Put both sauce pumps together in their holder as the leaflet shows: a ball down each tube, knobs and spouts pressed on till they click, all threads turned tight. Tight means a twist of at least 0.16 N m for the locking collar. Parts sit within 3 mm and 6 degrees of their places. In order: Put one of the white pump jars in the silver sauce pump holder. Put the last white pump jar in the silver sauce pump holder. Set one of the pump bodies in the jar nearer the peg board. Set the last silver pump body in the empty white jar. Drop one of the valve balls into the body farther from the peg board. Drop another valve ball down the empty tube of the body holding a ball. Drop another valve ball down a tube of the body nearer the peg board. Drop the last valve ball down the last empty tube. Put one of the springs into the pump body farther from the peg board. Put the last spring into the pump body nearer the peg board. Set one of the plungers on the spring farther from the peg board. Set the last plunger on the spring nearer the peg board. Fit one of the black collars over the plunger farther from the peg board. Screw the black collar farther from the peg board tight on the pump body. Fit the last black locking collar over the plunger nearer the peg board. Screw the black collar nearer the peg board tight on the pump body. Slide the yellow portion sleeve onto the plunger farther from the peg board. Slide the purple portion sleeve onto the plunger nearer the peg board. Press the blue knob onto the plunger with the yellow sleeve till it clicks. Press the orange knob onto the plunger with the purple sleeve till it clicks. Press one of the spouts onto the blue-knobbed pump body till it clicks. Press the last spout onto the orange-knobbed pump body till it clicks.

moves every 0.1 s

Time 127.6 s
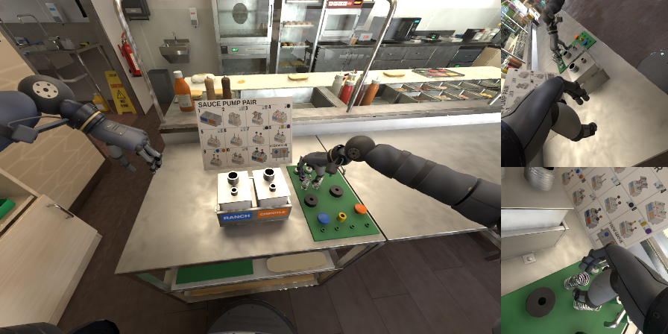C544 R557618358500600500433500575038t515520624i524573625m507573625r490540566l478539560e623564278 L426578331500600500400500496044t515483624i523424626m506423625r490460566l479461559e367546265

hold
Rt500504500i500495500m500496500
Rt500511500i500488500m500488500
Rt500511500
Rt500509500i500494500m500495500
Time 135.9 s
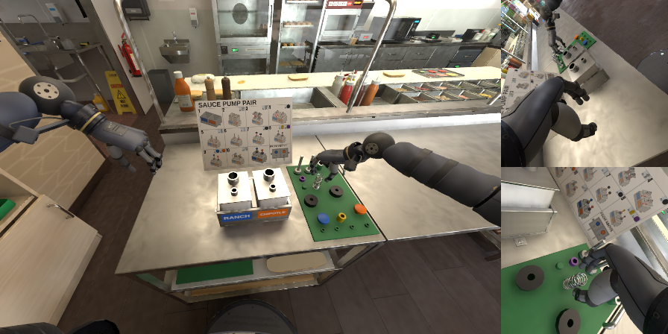C544 R570617359500600500434500575038t515520625i524573626m506573625r490540566l479539560e627561274 L426579331500600500400500496044t515483624i523424626m506423625r490460566l479461559e367546265

R500508500
R500502500
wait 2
R500500500t500509500i500493499m500492500
Rt500512500m500489500
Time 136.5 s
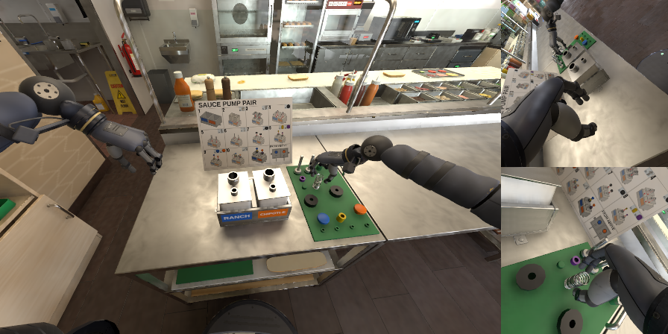C544 R570618359500600500434500575035t515522625i524572626m506572625r490540566l479539560e627562274 L426579331500600500400500496044t515483624i523424626m506423625r490460566l479461559e367546265

Ri499493500m500489500
Rt500505500i499495500m500495500
Rt500499500i500495500m500501500
Rt500505498i500499499m500498499
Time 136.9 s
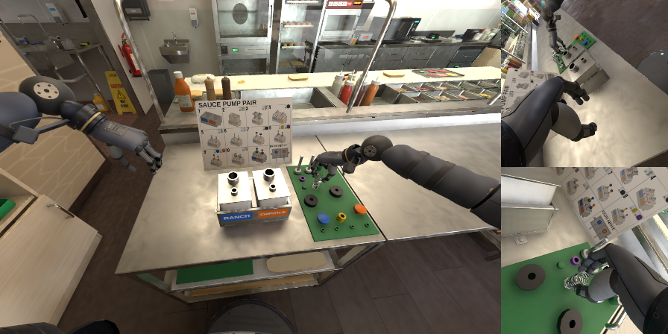C544 R570618359500600500434500575021t515528625i524565626m506564626r490540566l479539560e627562274 L426579331500600500400500496044t515483624i523424626m506423625r490460566l479461559e367546265

Rt501510497i500498499m500496498r500500498l500501498
Rt501512497r500500497l501500497
R500494500t501509498i499497499m500495498l501501497
R499485499i499496499r500500497l501501497
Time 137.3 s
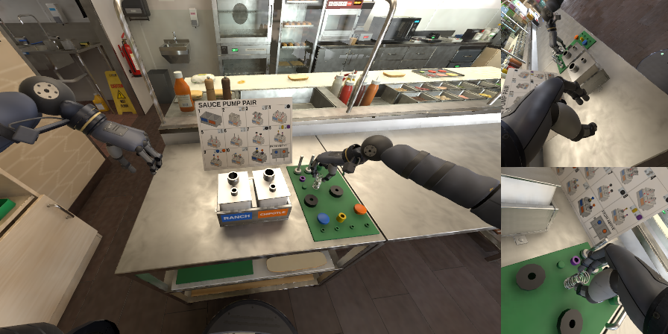C544 R570618359500600500434500575020t515530624i524566625m506565625r490540563l479539557e627562274 L426579331500600500400500496044t515483624i523424626m506423625r490460566l479461559e367546265

R493474498t500508498r500500497
R482465495l500500498e499485505
R471463492r500500497l500500498
R462465490
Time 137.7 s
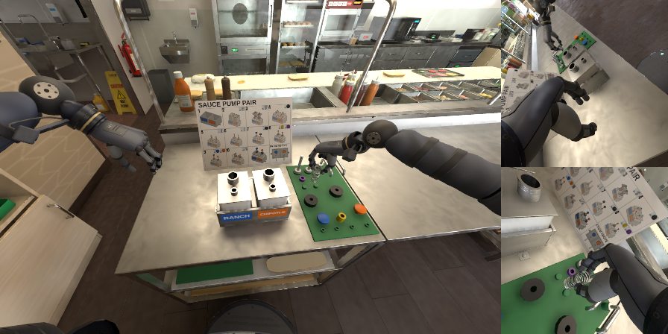C544 R562604357500600500434500575020t515530624i524566625m506564625r490540560l479540554e626557276 L426579331500600500400500496044t515483624i523424626m506423625r490460566l479461559e367546265

R458468489r500501497l500501498
R458469488t500509498l500501498
R458469488t500511497i499495499m500494498
R458468489t500512497r499501499e483483521 Le500501500
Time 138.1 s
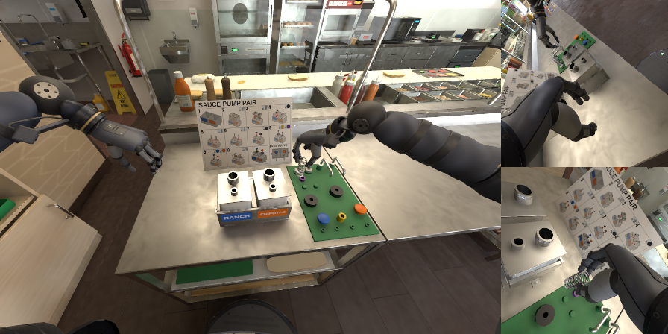C544 R543590352500600500434500575020t515530624i524566625m506564625r490541557l478541552e621552283 L426579331500600500400500496044t515483624i523424626m506423625r490460566l479461559e367546265

R458468489t500510497r499501499l500501499e481482521
R458469488t500509498i500496499m500495499e477481522
R459473488t500508498r500501499
R461480489
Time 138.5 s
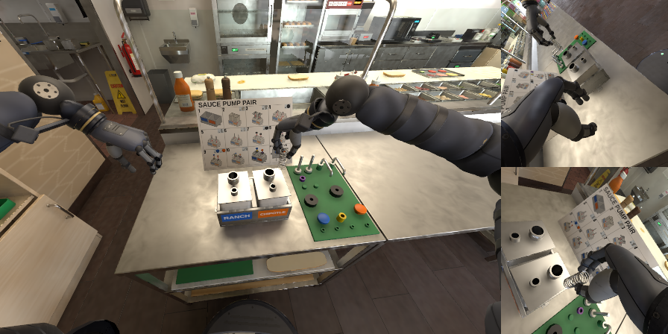C544 R525576347500600500434500575020t515530624i524565625m506564626r490542557l478542551e611543293 L426578331500600500400500496044t515483624i523424626m506423625r490460566l479461559e368546265

R470492492m500495498
R485508496
R496514498
hold
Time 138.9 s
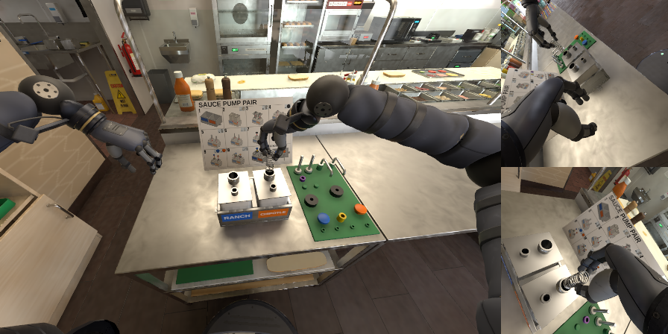C544 R517577344500600500434501575020t515530624i524565625m506564626r490542556l478542551e607543297 L426578331500600500400500496044t515483624i523424626m506423625r490460566l479461559e368546265

hold
hold
hold
R501501500502500500500
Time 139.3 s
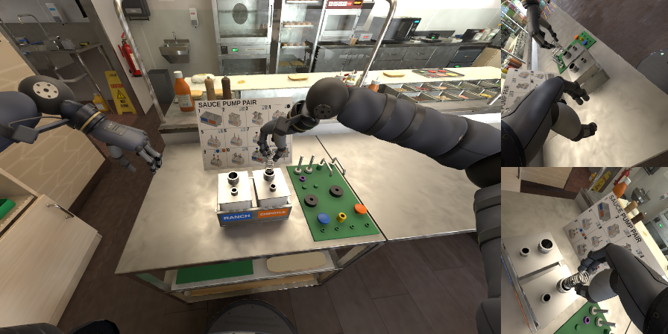C544 R517578344500600500434500575020t515530624i524565625m506564626r490542556l478542551e607543297 L426578331500600500400500496044t515483624i523424626m506423625r490460566l479461559e368546266

R502502499503500500500
R502505499502500501500
R500508499502500501500
R500511500501500500500
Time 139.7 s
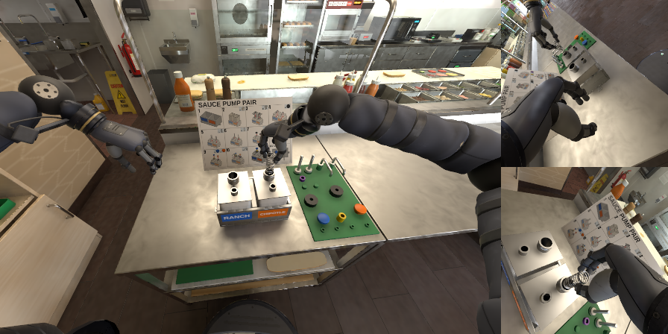C544 R517580344499600504434497575020t515530624i524565625m506564626r490542556l478542551e608545296 L426578331500600500400500496044t515483624i523424626m506423625r490460566l479461559e367546266

R500514500
R500520500
R500524499e502510499
R500520500e502507499
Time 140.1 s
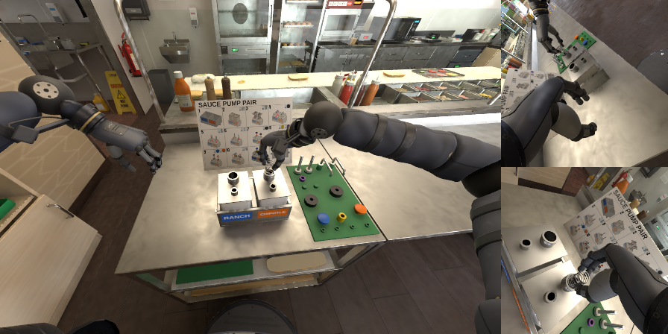C544 R517588344500600504434497575020t515530624i524565625m506564626r490542556l478542551e608549296 L426579331500600500400500496044t515483624i523424626m506423625r490460566l479461559e367546265

R500515500
R500508500
hold
hold
Rt500506498i499497499m500496498
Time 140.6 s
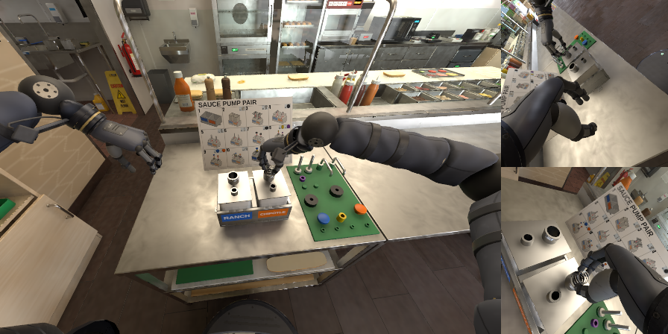C544 R517592344500600504434497575020t515530624i524565625m506564626r490542556l478542551e609551295 L426578331500600500400500496044t515483624i523424626m506423625r490460566l479461559e367546265

R501499500t500502500i500499500m500499500
Rt500499500i500501500m500501500
R500499500t500498500i500503500m500503500
Rt500497500i500504500m500504500
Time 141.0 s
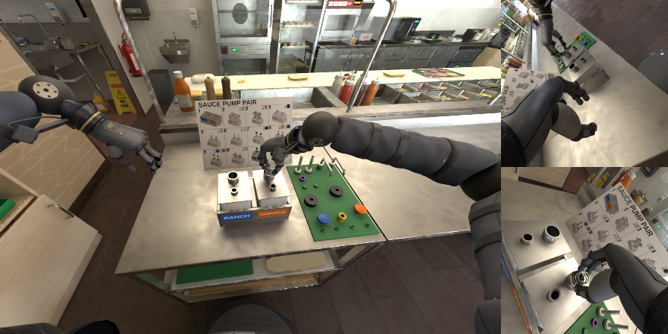C544 R517592344500600504434497575023t515528625i524567625m506566626r490542556l478542551e609550295 L426578331500600500400500496044t515483624i523424626m506423625r490460566l479461559e367546265

R500497500t500496500i500505500m500504500
R502490502i500502500m500504500r500499502l500499501
R506485505m500502500r500497503l501498505
R517490516r500498506l500499503
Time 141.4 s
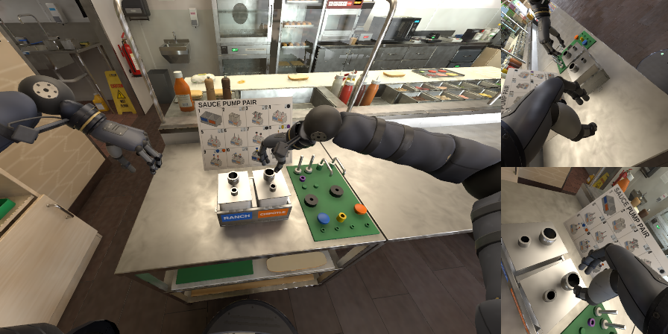C544 R518588345500600504434497575031t515524625i524570625m506570626r490541558l478541552e609549295 L426578331500600500400500496044t515483624i523424626m506423625r490460566l479461559e368546265

R528498526499500500500r500499504l501498506
R535505532r500500503
R537509534499500500500r500500502
R536511535499500500500r500500502l500500502
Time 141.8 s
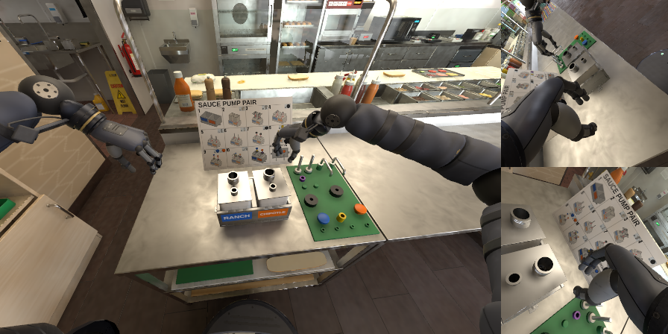C544 R532589359500600502434498575031t515524625i524570625m506570626r490540563l479539558e612551292 L426578331500600500400500496044t515483624i523424626m506423625r490460566l479461559e367546265

R536511534499500500500r500500502e501505499
R536511534r500500502e499503501
R536512533500500499500r500500502
R530517528499500499500
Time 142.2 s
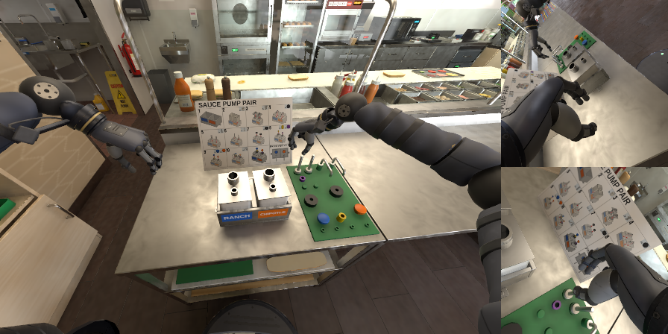C544 R548595374500600501434500575031t515524625i524570625m506570626r490540565l478539559e612553292 L426579331500600500400500496044t515483624i523424626m506423625r490460566l479461559e367546265

R522520521
R512521511
R504518504
R501510501
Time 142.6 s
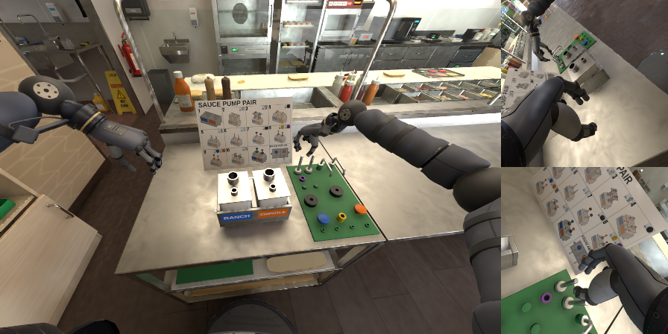C544 R555604380500600500434500575031t515524625i524570625m506570626r490540566l478539559e610558294 L426579331500600500400500496044t515483624i523424626m506423625r490460566l479461559e367546265

hold
hold
hold
R500508500t500502500m500499500
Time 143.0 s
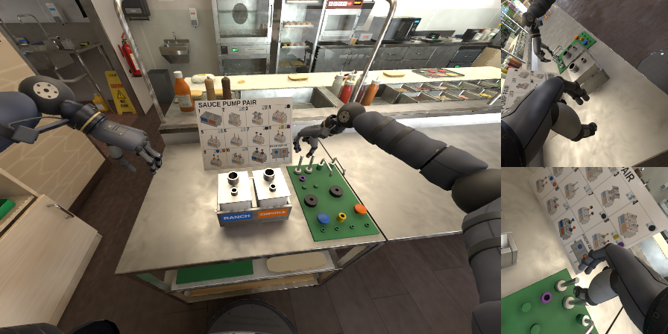C544 R555605380500600500434500575031t515524625i524570625m506570626r490540566l478539559e610558294 L426579331500600500400500496044t515483624i523424626m506423625r490460566l479461559e367546265

R500516500t500507499i499497500m500497499r500501499
R499519500t500504500m500496500r500501500
R499516500t500503499i500499500m500498499
R500509500t500506498i500497499m500496499r500500499l501500499
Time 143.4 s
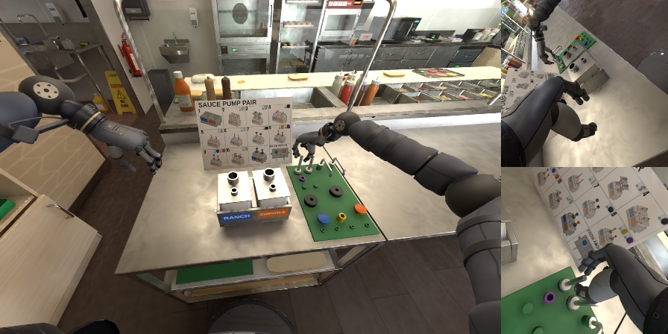C544 R555612380500600500434500575023t515529624i524568625m506567625r490541566l478539559e610562293 L426579331500600500400500496044t515483624i523424626m506423625r490460566l479461559e367546265

Rt500501500i500499500m500499500r500500501l501500500
Rt500504500i500497500m500498500r500500499
Rt501506499i500497499m500497499r500500497l500500498
R500500500t500501500i500497500m500497500r500500501l500500501
Rt500501501i500497501m500496501l500500501
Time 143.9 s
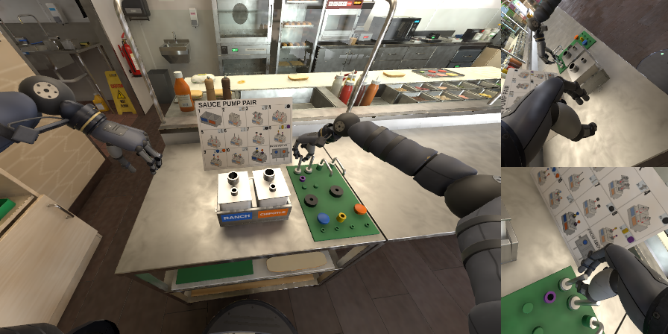C544 R555612380500600500434500575013t516535623i524564624m506563624r490540564l479539558e610562293 L426579331500600500400500496044t515483624i523424626m506423625r490460566l479461559e367546265

Ri500498501
Rt499502501i500496500m500496500
Rt500504500i500494500m500495500
Rt500505500m500495500
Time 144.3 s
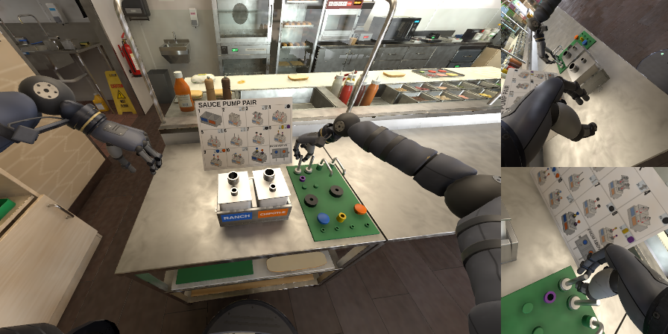C544 R555612380500600500434500575009t515535625i524560625m506559625r490540566l479539560e610562293 L426579331500600500400500496044t515483624i523424626m506423625r490460566l479461559e367546265

Rt500505500i500495500m500495500
Rt500500499i500495500m500499500
Rt500505498i499497499m500498499r500500499
Rt501510496i499496498m500496497r500500497l500500498
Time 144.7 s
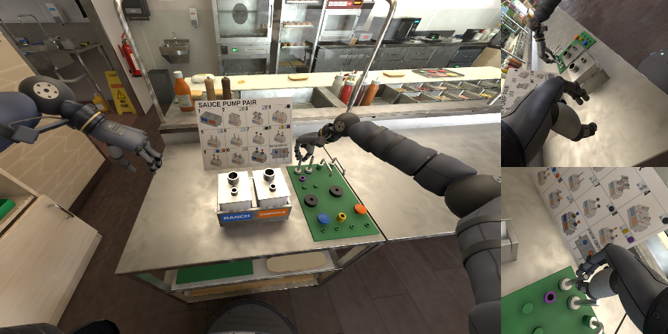C544 R555612380500600500434500575005t515536625i524556626m506556626r490540566l479539560e610562294 L426579331500600500400500496044t515483624i523424626m506423625r490460566l479461559e367546265

R500498500t501514495i499496497m500495497
R499490499t501513496r500500497l501500497
R496480498t501511497i499495498r500500497e502488500
R488470493m499495498r500500497l501501497
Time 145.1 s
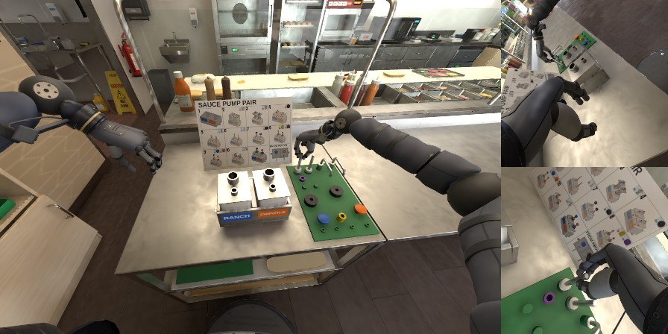C544 R554609380500600500434500575003t515538624i524557625m507556625r490540563l479539557e610560293 L426579331500600500400500496044t515483624i523424626m506423625r490460566l479461559e367546265

R478465487r500500497
R470465482
R465468479i498493498r500500497l500500498
R463469478
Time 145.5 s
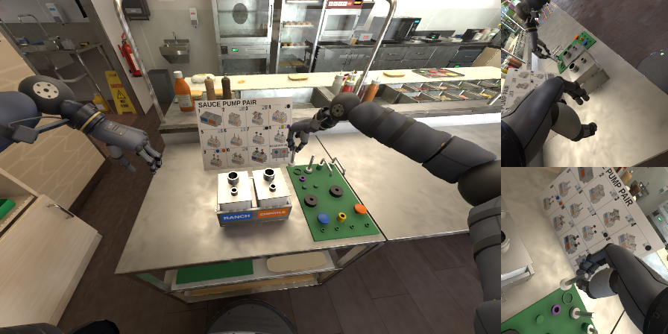C544 R542593372500600500434500575002t515539624i524557625m506556625r490540560l479540554e610553295 L426578331500600500400500496044t515483624i523424626m506423625r490460566l479461559e367546266

R462470478e491482507
R462471478r500501498l500501498e489480508
R461472477
R460475477
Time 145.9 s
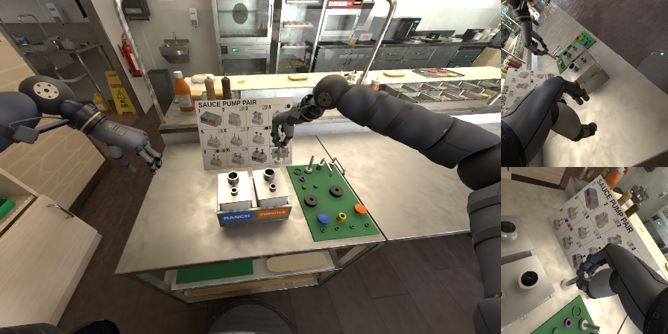C544 R525580362501600500434500575003t515539624i524557626m506556625r491541557l479541552e605545298 L426579331500600500400500496044t515483624i523424626m506423625r490460566l479461559e367546265

R458478476r499501499l500501499
R458481475
R458482475e476483511
R457483475r500502499e473482511
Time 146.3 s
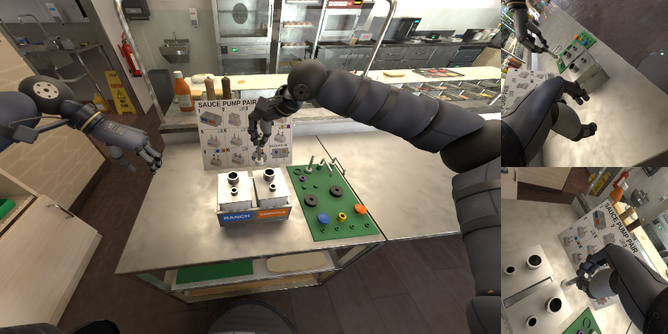C544 R506571352500600500434500575003t515539624i524557626m506556625r490542556l478542551e595538303 L426578331500600500400500496044t515483624i523424626m506423625r490460566l479461559e367546265

R457484475e472484510
R461491477e472488509
R467500481e475494508
R480509489e486500505
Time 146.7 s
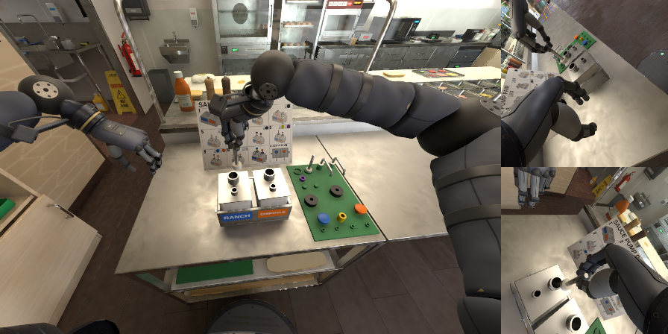C544 R489568342501600500434500575003t515539624i524557626m506556625r490543556l478542551e583533307 L426578331500600500400500496044t515483624i523424626m506423625r490460566l479461559e368546266

R493515496
R500511499
hold
hold
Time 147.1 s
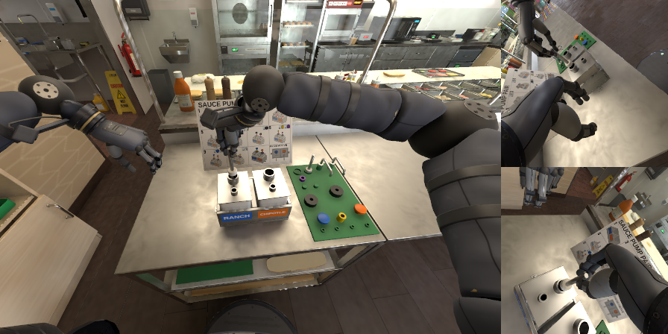C544 R487572341500600500434500575003t515539624i524557626m506556625r490543556l478542551e582534308 L426578331500600500400500496044t515483624i523424626m506423625r490460566l479461559e367546265

hold
hold
R500500500
R501501499500500501500
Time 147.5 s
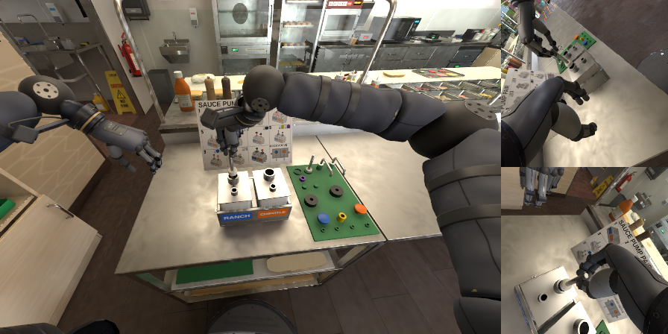C544 R487572341500600500434500575003t515539624i524557626m506556625r490543556l478542551e582534308 L426578331500600500400500496044t515483624i523424626m506423625r490460566l479461559e368546265

R502502498501500503500
R502504499502500503500
R502506499501500502500
R501509499500500501500
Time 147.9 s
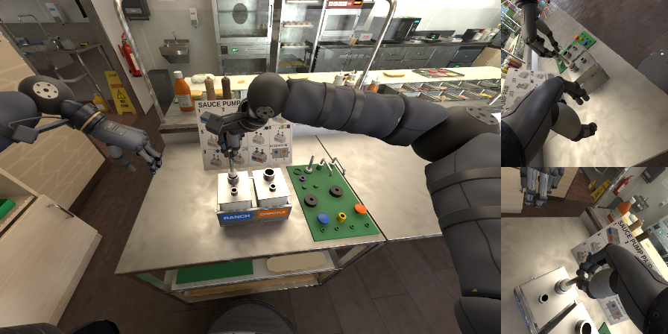C544 R487574340497600501434497575003t515539624i524557626m506556625r490543556l478542551e584537308 L426578331500600500400500496044t515483624i523424626m506423625r490460566l479461559e367546265

R500511500
R500515500
R500520500
R501520500
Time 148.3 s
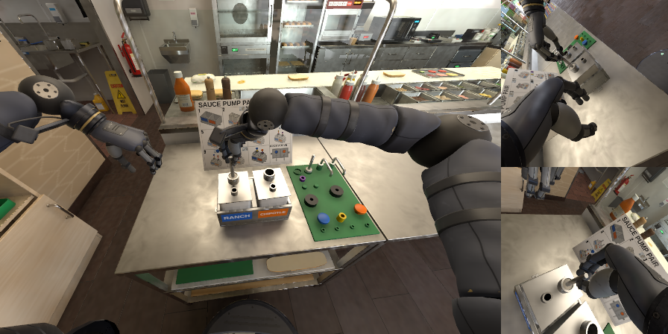C544 R487579340497600502434497575003t515539624i524557626m506556625r490543556l478542551e585541308 L426578331500600500400500496044t515483624i523424626m506423625r490460566l479461559e368546265

R501516500
R500510499
hold
hold
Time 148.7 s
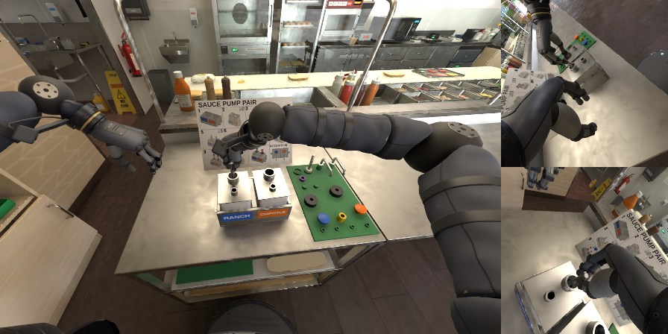C544 R487585340497600502434497575002t515539624i524557626m506556625r490543556l478542551e585543308 L426578331500600500400500496044t515483624i523424626m506423625r490460566l479461559e368546265

R500500500
hold
Rt500505498i499496498m500498499
Rt500499500i500500501m500499500
R500499500t500498500i500502500m500502500
Rt500498500i500503500m500503500
Rt500497500i500504499m500505500
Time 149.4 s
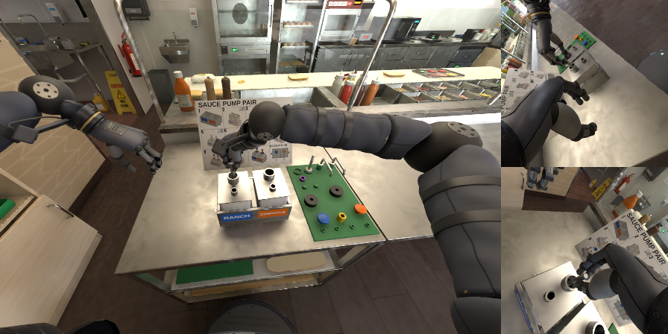C544 R487585340497600501434497575007t515536624i524559626m506558625r490543556l478542551e585543308 L426578331500600500400500496044t515483624i523424626m506423625r490460566l479461559e367546265

Rt500493500i500508500m500509500r500499502l500499501
Rt500493500i500506500m500507500r500496504l501497503
Rr500499505l500499504
R500494500r500499503l500499503
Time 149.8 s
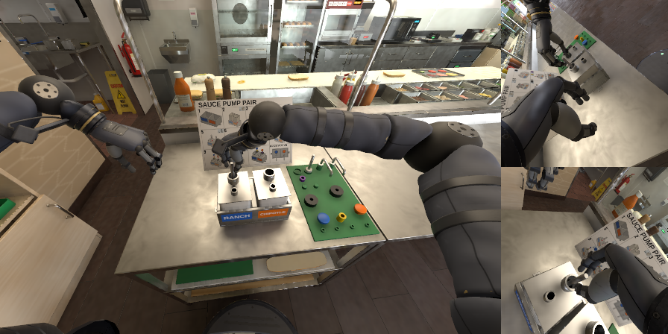C544 R487585340497600501434497575021t515529624i524566626m506565625r490541560l478540554e585543308 L426578331500600500400500496044t515483624i523424626m506423625r490460566l479461559e367546265

R501486500r500500506l500501504
R507480503l501499504
R519480509i500499500r500499505l501499504e515489493
R532488516r500500502e522494490
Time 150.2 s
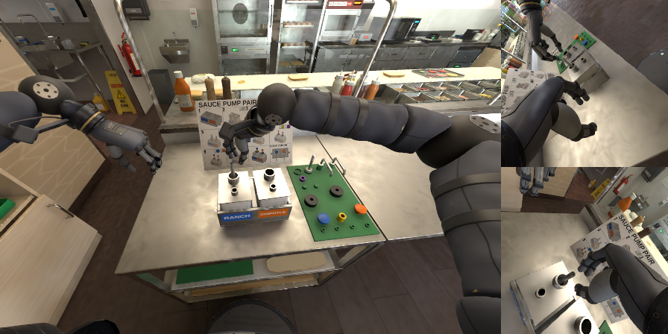C544 R491578342497600502434497575022t515529624i524566626m506565625r490540565l479539558e588540307 L426579331500600500400500496044t515483624i523424626m506423625r490460566l479461559e368546266

R540501521
R543510522
R544512522500500499500
R543512522
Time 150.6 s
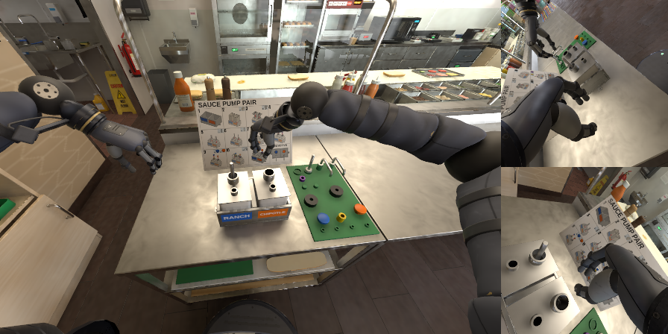C544 R512581353497600502434497575021t515529624i524565626m506565625r490540566l479539559e600543301 L426579331500600500400500496044t515483624i523424626m506423625r490460566l479461559e367546265

R542512522499500499500
R543512522e520507486
R544512523e516506488
R544512523500500499500e514507489
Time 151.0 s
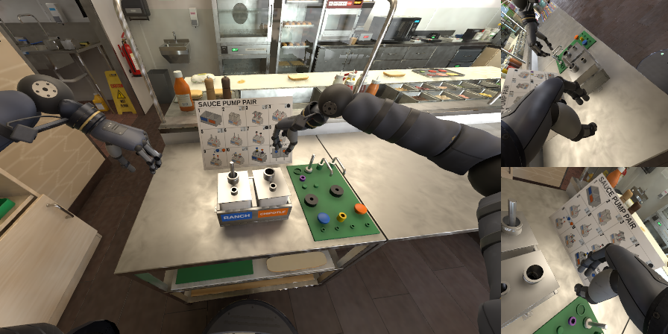C544 R531586363498600500434498575021t515529624i524565626m506565625r490540566l479539559e609546295 L426578331500600500400500496044t515483624i523424626m506423625r490460566l479461559e367546266

R543512522
R543511522
R543512522500500499500
R543512522
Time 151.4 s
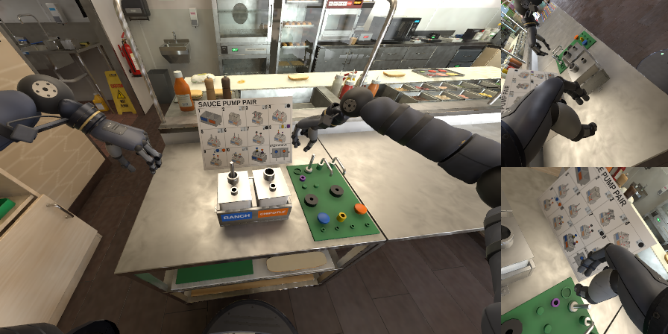C544 R550591373499600500434499575021t515529624i524565626m506565625r490540566l479539559e613551291 L426578331500600500400500496044t515483624i523424626m506423625r490460566l479461559e367546266

R543512522
R539515520500500499500
R530520515e499507500
R519521510e499506500
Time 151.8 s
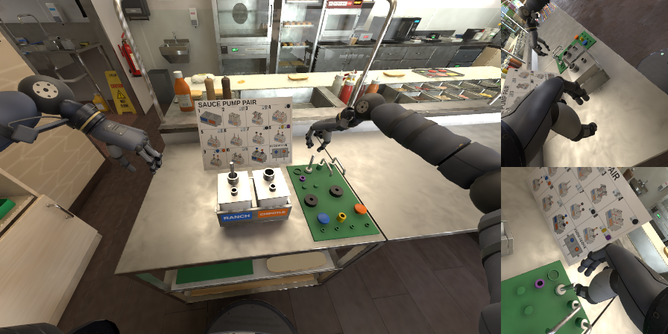C544 R566599380500600500434500575021t515529624i524565626m506565625r490540566l479539559e614555291 L426578331500600500400500496044t515483624i523424626m506423625r490460566l479461559e367546265

R508520504
R502514501
R500506500
R500501500
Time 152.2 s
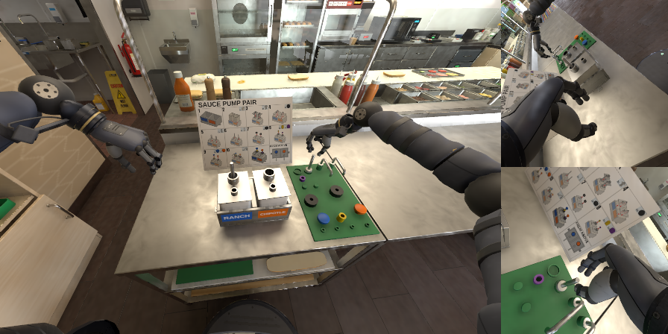C544 R567604381500600500434500575021t515529624i524565626m506565625r490540566l479539559e613557291 L426578331500600500400500496044t515483624i523424626m506423625r490460566l479461559e367546265

hold
hold
R500508500
R500516501
R500518501
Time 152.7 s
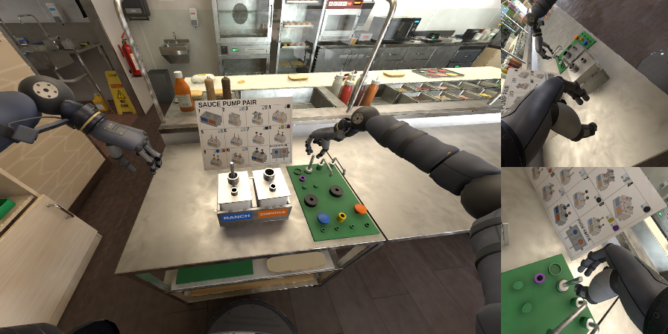C544 R567609381500600500434500575021t515529624i524565626m506565625r490540566l479539559e613559291 L426578331500600500400500496044t515483624i523424626m506423625r490460566l479461559e367546265

R500516500
R500509499
R500503500
R500500500
hold
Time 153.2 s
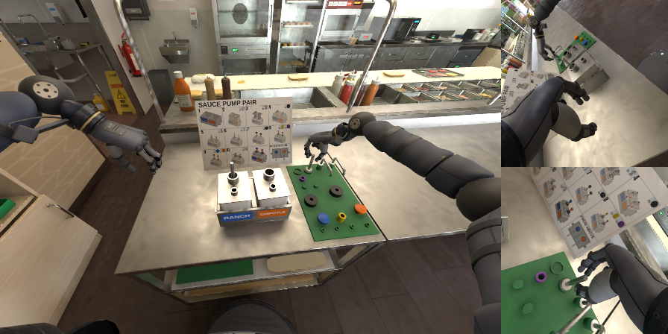C544 R567612381500600500434500575021t515529624i524565626m506565625r490540566l479539559e613561291 L426578331500600500400500496044t515483624i523424626m506423625r490460566l479461559e367546265

Rt500504500i500495500m500497500
Ri500494500m500496500
Rt500504500i500494500m500496500
Rt500504500i500494499m501496500
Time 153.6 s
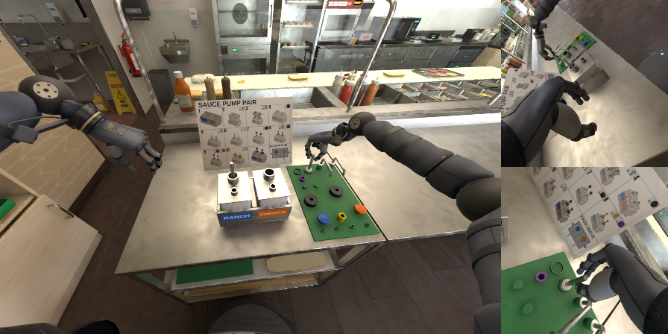C544 R567612381500600500434500575013t515533624i524559626m506562625r490540566l479539559e613561291 L426578331500600500400500496044t515483624i523424626m506423625r490460566l479461559e367546265

Rt500504500i500494499m501496500
Rt500504500i500494500m500496500
Rt500504500m500495500
Rt500499500i500501500m500495500
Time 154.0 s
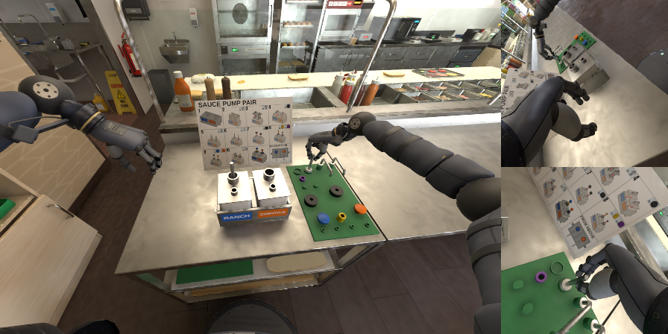C544 R567612381500600500434500575005t515535625i524554626m506557626r490540566l479539559e613561291 L426578331500600500400500496044t515483624i523424626m506423625r490460566l479461559e367546266

Rt500502499i499498499m500500499
Rt501507498i499497499m500499499r500500499l500500499
R500499500t501509498i499496499r500500497l500500497
R499491499t501509498i499496499m500497499
